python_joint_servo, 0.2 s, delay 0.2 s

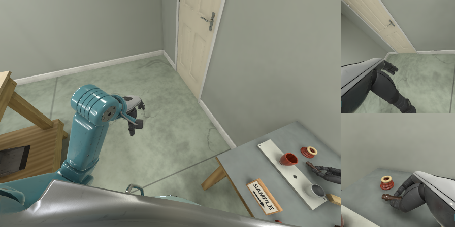R joints -2 34 32 50 92 -33 -18, 379 -625 31, 58 38 -72, 56 -83 1, 1, tips 15 35 124, 16 58 126, 6 44 69. L joints 15 15 -19 143 5 -115 26, 368 180 268, 0 0 -100, -100 0 0, 96, tips 15 12 123, 21 -106 124, 4 -106 125. Torso joints 427. Base. Camera 107 12 675, 60 10 -80, 16 -99 0
right.servo_j([-0.027, 0.591, 0.558, 0.866, 1.608, -0.580, -0.321])
right.gripper.move(0.001)
right.move_thumb(0.015, 0.035, 0.124)
right.move_index(0.016, 0.058, 0.126)
right.move_middle(0.006, 0.044, 0.069)
left.servo_j([0.267, 0.257, -0.336, 2.499, 0.089, -2.008, 0.450])
left.gripper.move(0.096)
left.move_thumb(0.015, 0.012, 0.123)
left.move_index(0.021, -0.106, 0.124)
left.move_middle(0.004, -0.106, 0.125)
torso.move(0.427)
base.move(0.000, 0.000, 0.000)

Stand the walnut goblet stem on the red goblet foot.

right.servo_j([-0.190, 0.763, 0.363, 1.232, 1.053, -0.515, 0.408])
right.gripper.move(0.000)
right.move_thumb(0.016, 0.045, 0.120)
right.move_index(0.018, 0.046, 0.122)
right.move_middle(0.006, 0.044, 0.065)
